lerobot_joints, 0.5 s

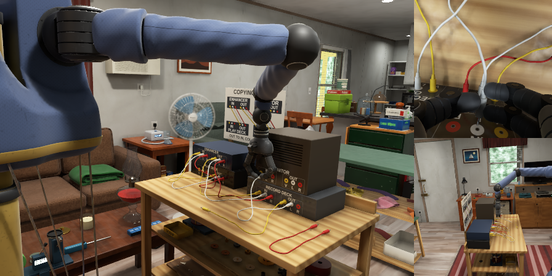R joints 91 53 -109 98 -70 -4 51, 760 -406 920, 3 -1 -100, 12 99 0, 2, tips 0 -14 158, 15 10 160, -15 11 160. Torso joints 817. Base. Camera -414 -1041 1319, 77 61 -18, 62 -78 3
{"j1.pos": 90.6, "j2.pos": 52.8, "j3.pos": -109.3, "j4.pos": 97.5, "j5.pos": -70.4, "j6.pos": -3.9, "j7.pos": 51.4, "grip.pos": 2, "thumb_x.pos": 0.0, "thumb_y.pos": -14.3, "thumb_z.pos": 158.4, "index_x.pos": 15.2, "index_y.pos": 10.2, "index_z.pos": 160.3, "middle_x.pos": -15.2, "middle_y.pos": 11.0, "middle_z.pos": 160.1, "t1.pos": 817.0, "forward.pos": 0.0, "left.pos": 0.0, "turn_left.pos": 0.0}

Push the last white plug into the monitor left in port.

{"j1.pos": 90.6, "j2.pos": 52.6, "j3.pos": -109.1, "j4.pos": 96.9, "j5.pos": -69.7, "j6.pos": -4.5, "j7.pos": 50.4, "grip.pos": 0, "thumb_x.pos": 0.0, "thumb_y.pos": -7.8, "thumb_z.pos": 154.9, "index_x.pos": 15.2, "index_y.pos": 4.5, "index_z.pos": 157.0, "middle_x.pos": -15.2, "middle_y.pos": 4.9, "middle_z.pos": 157.0, "t1.pos": 817.1, "forward.pos": 0.0, "left.pos": 0.0, "turn_left.pos": 0.0}
